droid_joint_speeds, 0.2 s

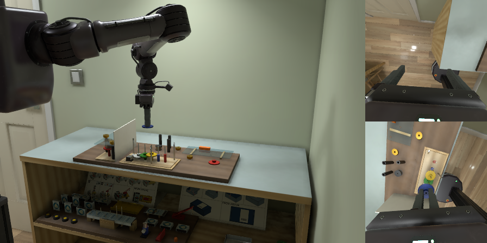R joints 113 60 -124 111 -73 6 30, 437 -289 178, -1 1 -100, -94 -34 0, 12. L joints 142 57 -148 93 -78 25 115, 480 420 290, 0 0 -100, 0 -100 0, 110. Torso joints 838. Base. Camera -648 -799 497, 92 31 -25, 32 -95 0

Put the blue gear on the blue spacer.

[-0.16, 0.44, -0.19, -0.10, 0.15, -0.26, -0.53, 1.00, -0.01, -0.01, 0.00, -0.01, 0.00, 0.00, 0.00, 0.00, 0.000, 0.000, 0.000, 0.00]
